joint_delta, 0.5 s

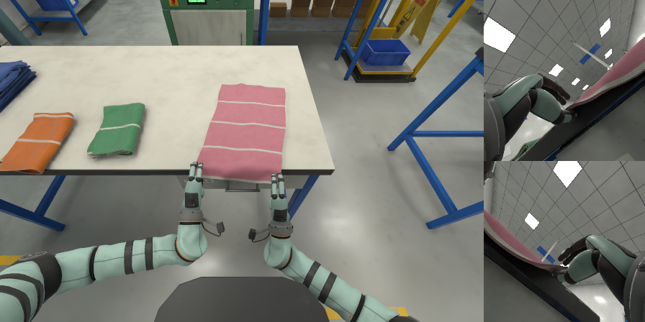R joints 10 18 -50 90 -102 -82 150, 436 -92 805, 100 0 -4, 4 0 100, 20, tips 13 22 105, 18 55 105, 3 55 105. L joints 30 38 -74 105 -52 -99 140, 464 121 809, 95 0 -31, -31 0 -95, 23, tips 13 -21 104, 17 -57 105, 3 -55 105. Torso joints 199. Base. Head 0 46. Camera 164 0 1307, 56 0 -83, 0 -100 0

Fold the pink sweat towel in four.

R501494500481497489516482t500509500i500490500m500491500 L494495498488492499509485t500493500i500508500m500511499 B500500500 E500499
